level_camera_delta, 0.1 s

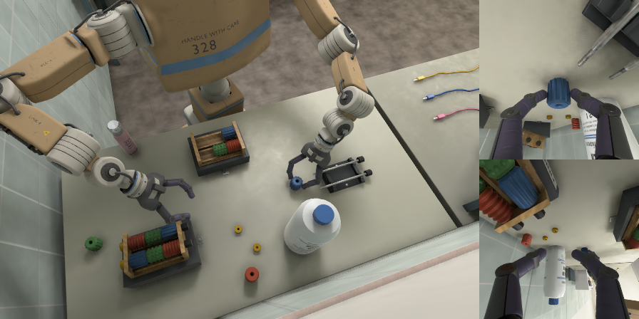R -142 721 221, 64 76 -8, 12 0 99, 40, tips 0 -29 146, 0 28 146. L 195 848 343, -36 84 -41, 75 0 -66, 36, tips 0 26 146, 0 -27 147. Base. Camera 882, 0 90 45, 100 0 0

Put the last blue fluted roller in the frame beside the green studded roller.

R500500500500500500501t500501500i500500500 L500500500500500500493t500496499i500507498 B500500500
